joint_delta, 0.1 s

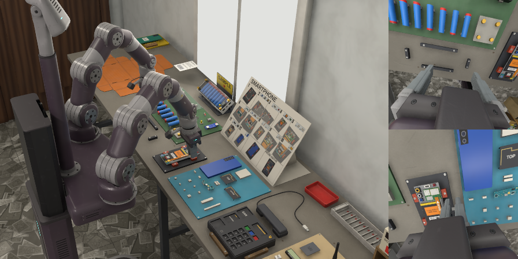R joints -30 36 20 88 -6 29 35, 462 30 60, 12 1 -99, 1 -100 -1, 13. L joints 25 19 22 100 0 40 -25, 407 349 134, 0 0 -100, 0 -100 0, 94. Torso joints 679. Base. Camera -308 -1447 1354, 38 72 -58, 89 -46 0

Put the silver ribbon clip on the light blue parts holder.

R535440534579493449474487 B500500500
